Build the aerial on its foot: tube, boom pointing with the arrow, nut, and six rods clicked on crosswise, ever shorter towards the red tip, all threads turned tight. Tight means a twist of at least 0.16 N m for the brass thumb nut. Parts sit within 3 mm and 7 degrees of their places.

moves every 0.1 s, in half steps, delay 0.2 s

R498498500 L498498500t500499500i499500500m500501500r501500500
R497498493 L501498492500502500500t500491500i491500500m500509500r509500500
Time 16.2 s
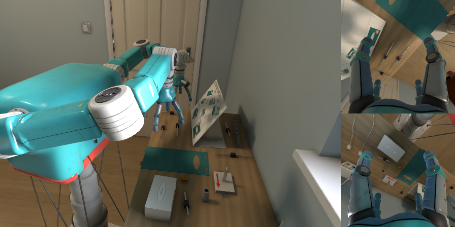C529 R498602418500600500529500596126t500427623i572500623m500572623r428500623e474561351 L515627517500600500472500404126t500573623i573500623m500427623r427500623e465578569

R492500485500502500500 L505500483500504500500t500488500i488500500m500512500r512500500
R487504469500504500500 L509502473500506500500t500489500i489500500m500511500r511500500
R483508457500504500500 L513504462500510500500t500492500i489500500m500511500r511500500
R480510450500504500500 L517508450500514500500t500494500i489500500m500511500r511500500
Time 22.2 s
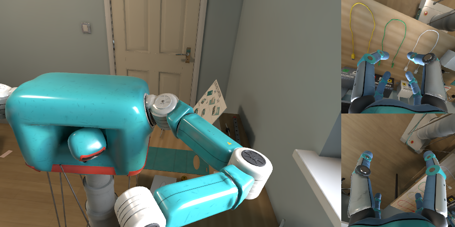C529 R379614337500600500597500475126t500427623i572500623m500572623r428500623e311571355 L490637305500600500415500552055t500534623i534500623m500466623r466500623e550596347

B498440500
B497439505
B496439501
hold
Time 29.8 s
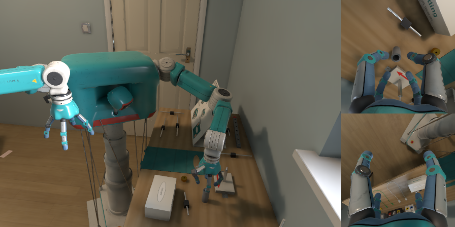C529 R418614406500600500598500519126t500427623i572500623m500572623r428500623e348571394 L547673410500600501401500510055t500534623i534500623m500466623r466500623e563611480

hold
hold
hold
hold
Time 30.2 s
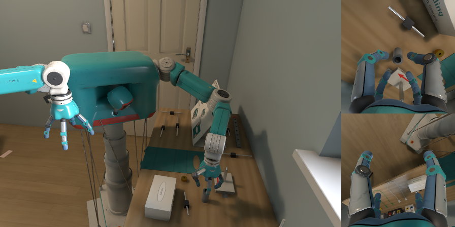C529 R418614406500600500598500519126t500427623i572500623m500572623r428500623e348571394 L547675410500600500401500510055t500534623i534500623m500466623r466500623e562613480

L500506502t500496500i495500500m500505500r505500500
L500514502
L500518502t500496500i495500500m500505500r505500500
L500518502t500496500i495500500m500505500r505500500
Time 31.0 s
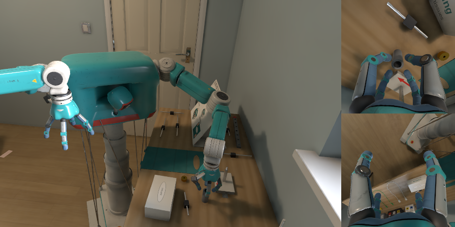C529 R418614406500600500598500519126t500427623i572500623m500572623r428500623e348571394 L547680410500600500401500510041t500527623i527500623m500473623r473500623e562615480

L500512502t500495500i495500500m500505500r505500500
L500508502t500494500i494500500m500506500r506500500
Lt500494500i494500500m500506500r506500500
L500500502t500495500i494500500m500506500r506500500
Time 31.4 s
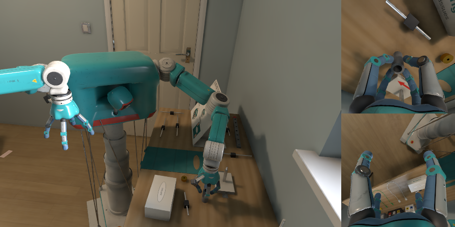C529 R418614406500600500598500519126t500427623i572500623m500572623r428500623e348571394 L547684410500600500401500510030t500522623i521500623m500479623r479500623e561617479

Lt500494500i499500500m500501500r501500500
Lt500493497i490500495m500510495r510500495
Lt500488493i481500489m500519489r519500489
Lt500483489i474500484m500526484r526500484
Li476500485r524500485
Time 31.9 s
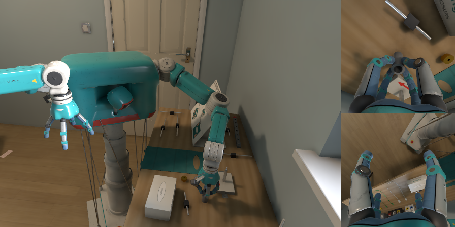C529 R418614406500600500598500519126t500427623i572500623m500572623r428500623e348571394 L547684410500600500401500510022t500517624i518500624m500482624r482500624e561617479

Lt500484491i476500486m500524486r524500486
L500494500
L500484500
L500470502
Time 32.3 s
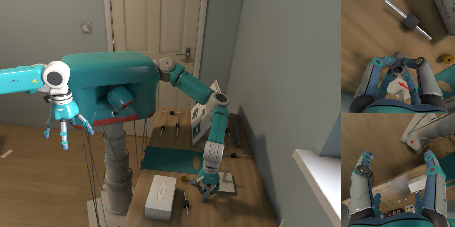C529 R418614406500600500598500519126t500427623i572500623m500572623r428500623e348571394 L547684410500600500401500510020t500516623i517500623m500483623r483500623e560617479

L508456512
L521444522
L538430537
L553422549
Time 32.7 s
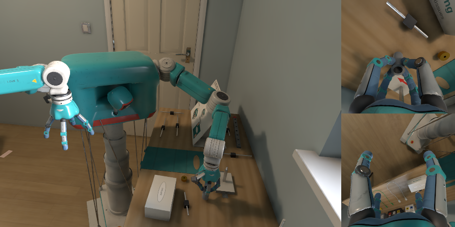C529 R418615406500600500598500519126t500427623i572500623m500572623r428500623e348571394 L548679411500600500401500511020t500516623i517500623m500483623r483500623e562614481

L561422559
L563426561
L557436556
L551452549
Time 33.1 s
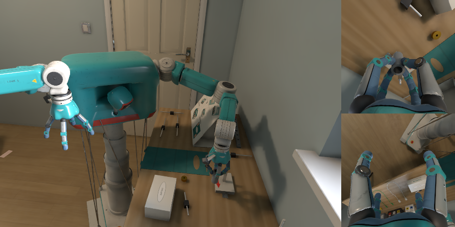C529 R418614406500600500598500519126t500427623i572500623m500572623r428500623e348571394 L558663421500600500401500510020t500516623i517500623m500483623r483500623e571605492

L540472539
L530490529
L517504519
L509510510
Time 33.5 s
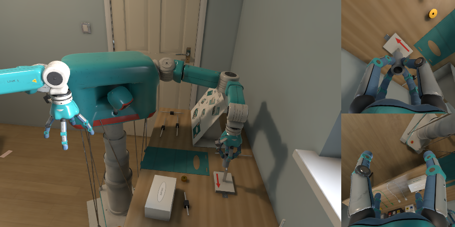C529 R418614406500600500598500519126t500427623i572500623m500572623r428500623e348571394 L569653432500600500401500511020t500516623i517500623m500483623r483500623e576598504

L503508505
hold
hold
hold
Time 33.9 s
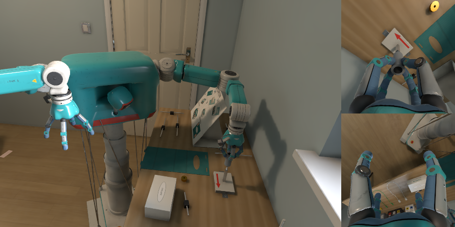C529 R418615406500600500598500519126t500427623i572500623m500572623r428500623e348571394 L572655434500600500401500511020t500516623i517500623m500483623r483500623e576598506

hold
hold
hold
L500504500
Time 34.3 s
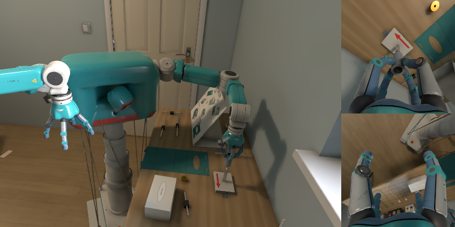C529 R418614406500600500598500519126t500427623i572500623m500572623r428500623e348571394 L572655434500600500401500510020t500516623i517500623m500483623r483500623e576598506

L500512498
L500516500i476499486r524499486
L500516500i476499486r524499486
L500522500i476499486r524499486
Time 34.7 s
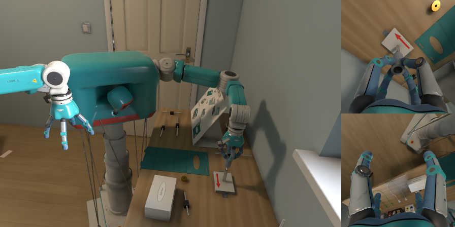C529 R418614406500600500598500519126t500427623i572500623m500572623r428500623e348571394 L572657434500600500401500511020t500516623i517500623m500483623r483500623e576599506

L498530502i476499486r524499486
L498538502i476499486r524499486
L500542502i476498486r524498486
L500544502i476498486r524498486
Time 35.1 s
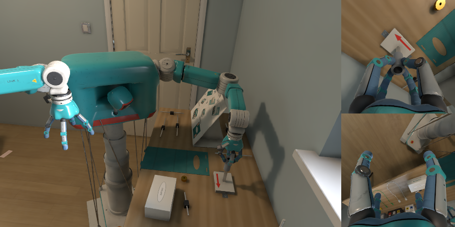C529 R418614406500600500598500519126t500427623i572500623m500572623r428500623e348571394 L572662434500600500401500511020t500516623i517500623m500483623r483500623e576601505

L500544502i476498486r524498486
L500540502i476498486r524498486
L500534502i476498486r524498486
L498524502i476498486r524498486
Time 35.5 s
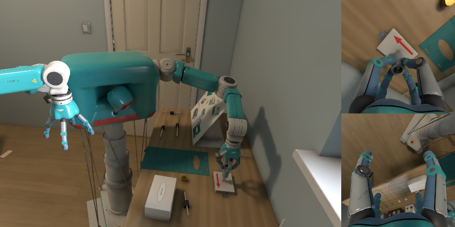C529 R418614406500600500598500519126t500427623i572500623m500572623r428500623e348571394 L572673434500600500401500510020t500516623i517500623m500483623r483500623e575606505

L498516502i476498486m500525485r524498486
L500510500i476498486r524498486
L500504500i476498486r524498486
Li476498486r524498486
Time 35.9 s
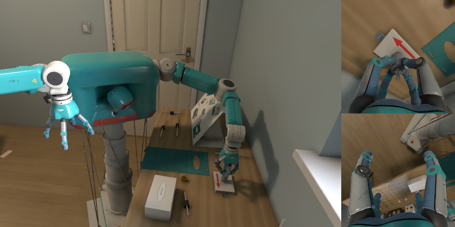C529 R418614406500600500598500519126t500427623i572500623m500572623r428500623e348571394 L572679434500600500401500511020t500516623i517500623m500483623r483500623e574609504

L500498502i476498486r524498486
Li476498486r524498486
Li476498486r524498486
Lt500488494i482498490m500519490r518498490
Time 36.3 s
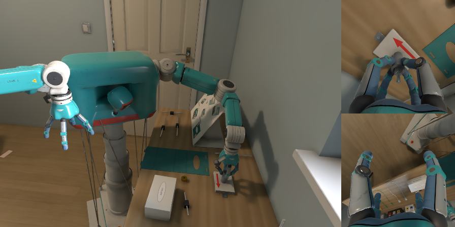C529 R418614406500600500598500519126t500427623i572500623m500572623r428500623e348571394 L572680434500600500401500511020t500516623i517500623m500483623r483500623e574610504

Lt500496498i493499497m500507497r507499497
L500496502t500501500i501500500m500499500r499500500
Lt500502500i502500500m500498500r498500500
L498492500t500503500i503500500m500497500r497500500
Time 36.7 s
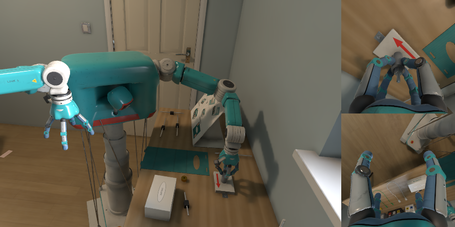C529 R418614406500600500598500519126t500427623i572500623m500572623r428500623e348571394 L572680434500600500401500511021t500517623i517500623m500483623r483500623e574610504

L498482500t500504500i504500500m500496500r496500500
L500466500t500511500i511500500m500488500r488500500
L502440502t500519500i519500500m500481500r481500500
L503418505t500517500i518500500m500483500r482500500
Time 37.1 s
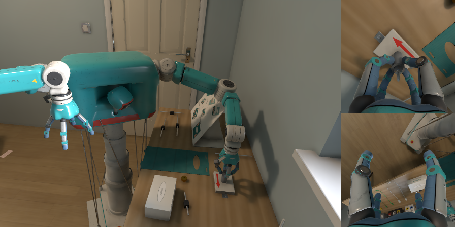C529 R418615406500600500598500519126t500427623i572500623m500572623r428500623e348571394 L572678434500600500401500511028t500521623i520500623m500479623r480500623e574609504

L511414518500494500500m500488500r488500500
L524416537500484500500
L542430562500470500500
L557444583500458502500
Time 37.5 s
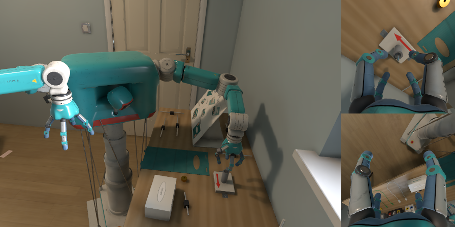C529 R418615406500600500598500519126t500427623i572500623m500572623r428500623e348571394 L573663435500600500400500509064t500539623i538500623m500462623r462500623e576601507

L565458594500454502500
L567468598500452500500
L562474602500452500500
L557478607502454500500
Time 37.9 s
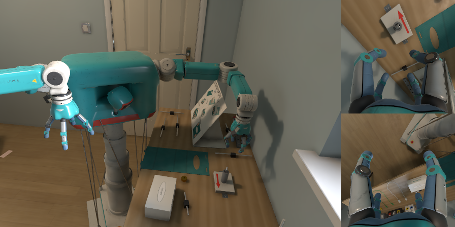C529 R418614406500600500598500519126t500427623i572500623m500572623r428500623e348571394 L585651452500600500402500480068t500540623i541500623m500459623r460500623e578590524

L552482610502462500500
L546484611500472500500
L540486614500484500500
L537488616
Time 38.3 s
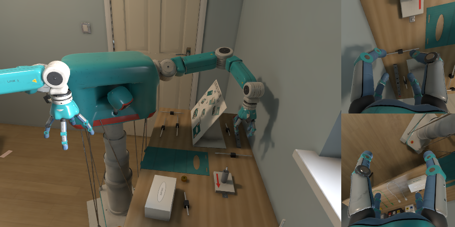C529 R418614406500600500598500519126t500427623i572500623m500572623r428500623e348571394 L597646475500600500414500449068t500540623i541500623m500459623r460500623e574576542

L533492617
L529494618
L527494618
L525496616
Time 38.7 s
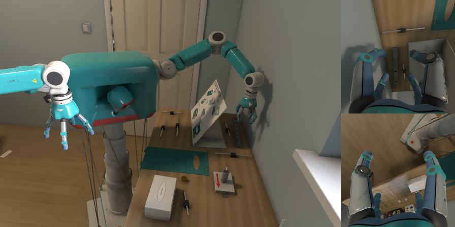C529 R418614406500600500598500519126t500427623i572500623m500572623r428500623e348571394 L605644501500600500418500443068t500540623i541500623m500459623r460500623e564559552

L523506605
L521518595
L520536587
L518556576
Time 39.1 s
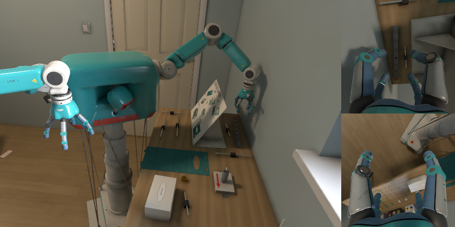C529 R418614406500600500598500519126t500427623i572500623m500572623r428500623e348571394 L610644526500600500418500443068t500540623i541500623m500459623r460500623e558551556

L512580563
L510596550
L506600536
L504596523
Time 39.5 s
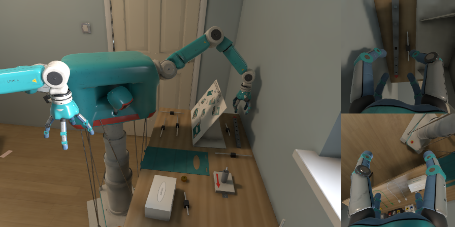C529 R418614406500600500598500519126t500427623i572500623m500572623r428500623e348571394 L614657543500600500418500443068t500540623i541500623m500459623r460500623e561557556

L502582512
L499562506
L499540504
L500524500
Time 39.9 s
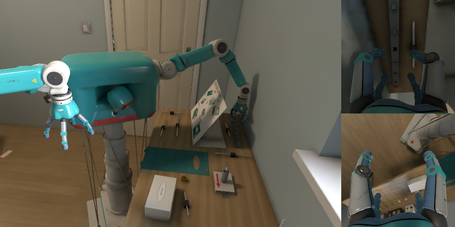C529 R418614406500600500598500519126t500427623i572500623m500572623r428500623e348571394 L615678548500600500418500443068t500540623i541500623m500459623r460500623e568570553

hold
L498500500
hold
hold
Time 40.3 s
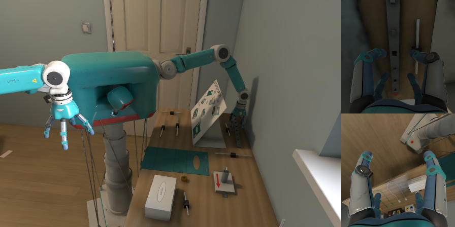C529 R418614406500600500598500519126t500427623i572500623m500572623r428500623e348571394 L615685549500600500418500443068t500540623i541500623m500459623r460500623e570575552

hold
L507504497t500495500i495500500m500505500r505500500
L511512496
L509518495t500495500i495500500m500505500r505500500
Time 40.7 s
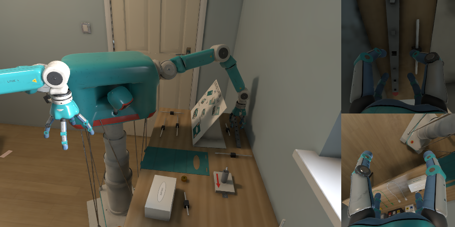C529 R418614406500600500598500519126t500427623i572500623m500572623r428500623e348571394 L615685549500600500418500443068t500540623i541500623m500459623r460500623e570575552

L506520499t500495500i495500500m500505500r505500500
L502522500t500495500i495500500m500506500r505500500
L500522502t500495500i495500500m500506500r505500500
L500520502t500495500i495500500m500506500r505500500
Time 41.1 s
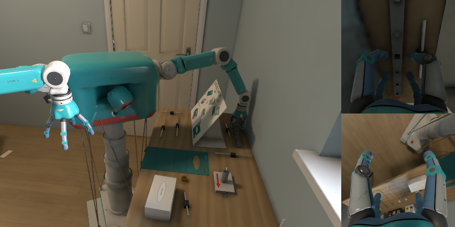C529 R418614406500600500598500519126t500427623i572500623m500572623r428500623e348571394 L617689548500600500418500443057t500535623i536500623m500465623r465500623e572579550

L500514500t500495500i495500500m500506500r505500500
L500508500t500495500i495500500m500506500r505500500
Lt500495500i495500500m500506500r505500500
Lt500495500i495500500m500506500r505500500
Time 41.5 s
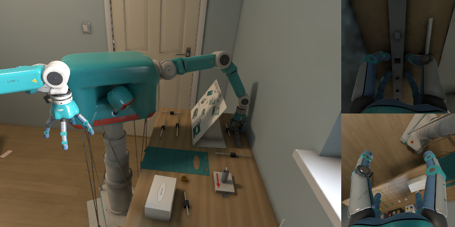C529 R418614406500600500598500519126t500427623i572500623m500572623r428500623e348571394 L617693548500600500418500443044t500528623i530500623m500471623r471500623e573583549

Lt500499500i495500500m500501500r505500500
Li497500500r506500500
Lt500489495i485500494m500517493r515500494
Lt500478489i472500484m500531483r528500484
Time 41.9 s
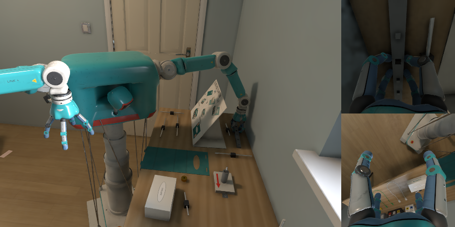C529 R418614406500600500598500519126t500427623i572500623m500572623r428500623e348571394 L617694548500600500418500443036t500524624i525500624m500475624r475500624e573583549

Lt500472483i463500474m500539473r536500474
L500494500
L500484500t500475485i465500476
L498468500
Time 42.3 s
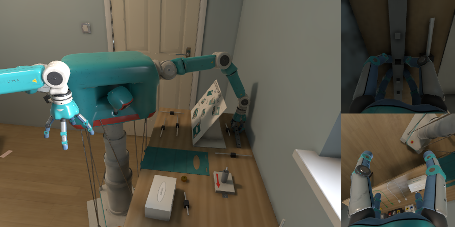C529 R418614406500600500598500519126t500427623i572500623m500572623r428500623e348571394 L617694548500600500418500443031t500521622i523500622m500478623r478500623e573583549

L496440499m500537474
L494416499
L490396498
L487388494
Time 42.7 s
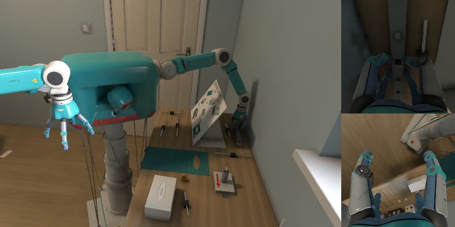C529 R418614406500600500598500519126t500427623i572500623m500572623r428500623e348571394 L617687548500600500418500443030t500521622i523500622m500478623r478500623e571577551

L484394487e459432526
L484406477
L482420452
L478432425
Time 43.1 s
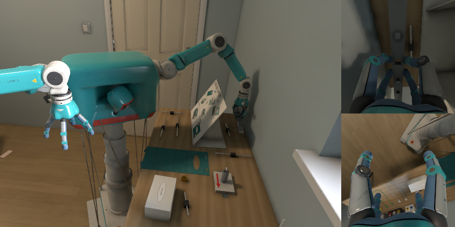C529 R418615406500600500598500519126t500427623i572500623m500572623r428500623e348571394 L614664546500600500418500443030t500521622i523500622m500478623r478500623e563561556

L478452403
L480470391
L481484385
L479492385
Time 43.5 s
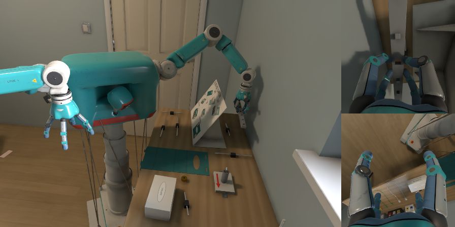C529 R418614406500600500598500519126t500427623i572500623m500572623r428500623e348571394 L610650531500600500418500443030t500521622i523500622m500478623r478500623e558553557

L481494385
L481496385
L479496385498502500500
L475496384
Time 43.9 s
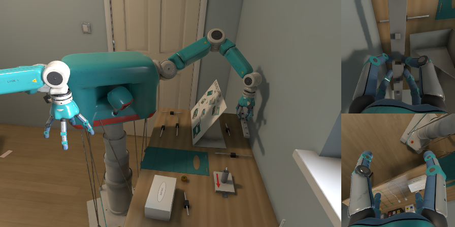C529 R418614406500600500598500519126t500427623i572500623m500572623r428500623e348571394 L606648505500600500418500443030t500521622i523500622m500478623r478500623e564559552

L469498385
L462500390
L449502396e526558429
L437504404e518548432
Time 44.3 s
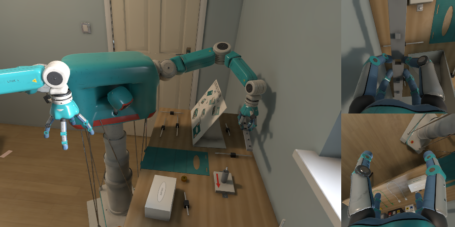C529 R418614406500600500598500519126t500427623i572500623m500572623r428500623e348571394 L601648479500600500417500444030t500521622i523500622m500478623r478500623e573575543

L427508415e511542435
L421512430e506534440
L426508445e502526450
L438506459500496500500e500526462
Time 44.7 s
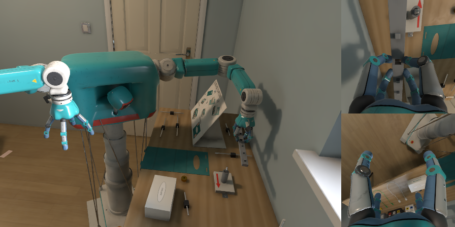C529 R418615406500600500598500519126t500427623i572500623m500572623r428500623e348571394 L588649457500600500418500443030t500521622i523500622m500478623r478500623e578587528

L458506473500478500500t500476486i465499475r535499475e499518467
L474504484500456500500e499512482
L484500489500434500500e500506490
L487500492500416500500e499506492
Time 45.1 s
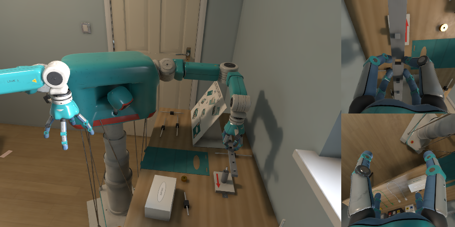C529 R418615406500600500598500519126t500427623i572500623m500572623r428500623e348571394 L575652447500600500422500438030t500521622i523500622m500478623r478500623e578592519

L489500492500408500500
L489500492500406500500i465499476m501537474r535499475
L489500492500406500500
L489498492500406498500t500476487i465499476m501537474r535499475
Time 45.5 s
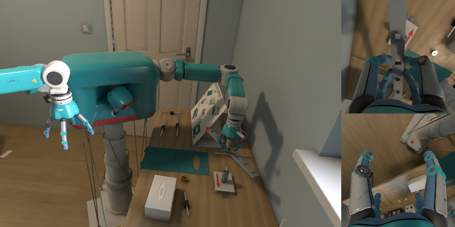C529 R418614406500600500598500519126t500427623i572500623m500572623r428500623e348571394 L572653444500600500470500405030t500521622i523500622m500478623r478500623e578593516

L491498492500404498500i465499476m501537474r535499475
L491500492500404500500i465499476m501537474r535499475
L491500490500406500500i465499476m501537474r535499475
L491500490500406500500i465499476m501537474r535499475
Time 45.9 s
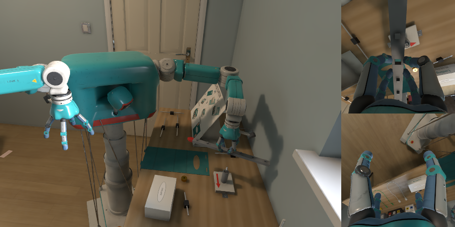C529 R418615406500600500598500519126t500427623i572500623m500572623r428500623e348571394 L570653442500600500540500409030t500521622i523500622m500478623r478500623e578595514

L491500490500404500500i465499476m501537474r535499475
L493500491500404500500i465499476m501537474r535499475
L496500489500406498500i465499476m501537474r535499475
L498500489500408498500i465499475m501537473r535499474
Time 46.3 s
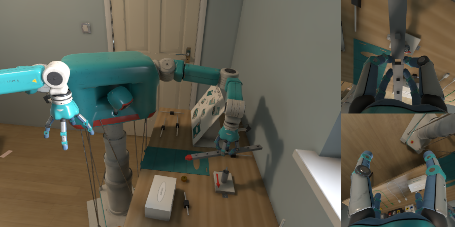C529 R418614406500600500598500519126t500427623i572500623m500572623r428500623e348571394 L568654440500600500591500458030t500521622i523500622m500478623r478500623e577597512

L500500490500414500500i465499476m501537474r535499475
L502500490500422500500i465499476m501537474r535499475
L504500490500436500500i465498476m501537474r535498475
L504500490500452500500i465498476m501537474r535498475
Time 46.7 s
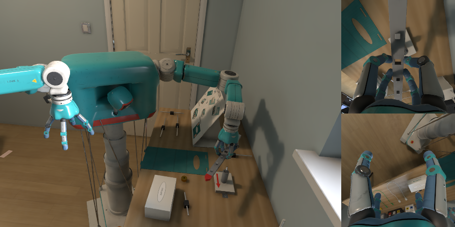C529 R418614406500600500598500519126t500427623i572500623m500572623r428500623e348571394 L568655437500600500597500526030t500521622i523500622m500478623r478500623e577599509

L504500490500468500500i465498476m501537474r535498475
L503500492500482500500i465498476m501537474r535498475
L501498496500492500500i465498476m501537474r535498475
Li465498476m501537474r535498475
